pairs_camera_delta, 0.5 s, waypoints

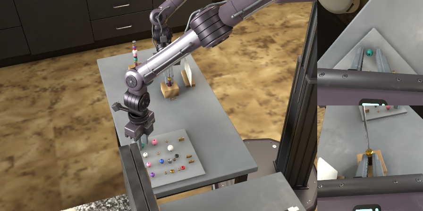R 43 -99 1608, 12 94 -31, -99 11 -4, 9. L -58 134 1406, 5 74 67, 55 -58 59, 26. Base. Camera 1067, -5 -74 -67

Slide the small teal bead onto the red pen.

R: position x=+1 y=+0 z=+0 rotation rx=+0.1 ry=+0.0 rz=+0.6 grip=-8 | L: position x=+0 y=+0 z=+0 grip=-26 | base forward=+0 left=+0 turn_left=+0.0
